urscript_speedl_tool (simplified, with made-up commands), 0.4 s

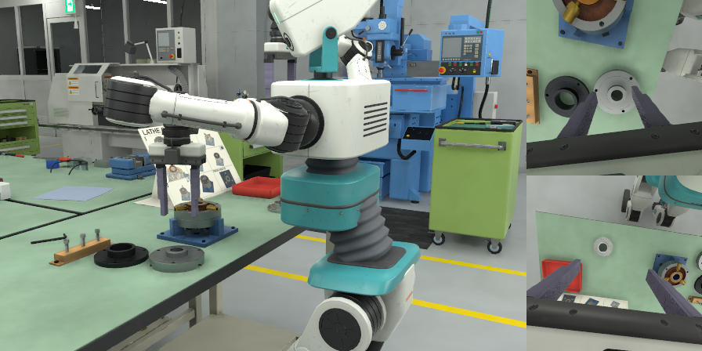R 54 83 1646, 0 100 0, -50 0 -86, 128. L -207 335 1244, 0 100 -1, 98 0 -19, 67. Base. Camera 1256, 0 20 98, 100 0 0

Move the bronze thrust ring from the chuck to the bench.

right: speedl(in_tool([0.000, 0.000, 0.000, 0.00, 0.00, 0.00]), a=5)
right: rq_move(0)
left: speedl(in_tool([0.277, -0.023, -0.012, 0.00, 0.00, -0.29]), a=5)
left: rq_move(121)
set_base([0.000, 0.000, 0.000])
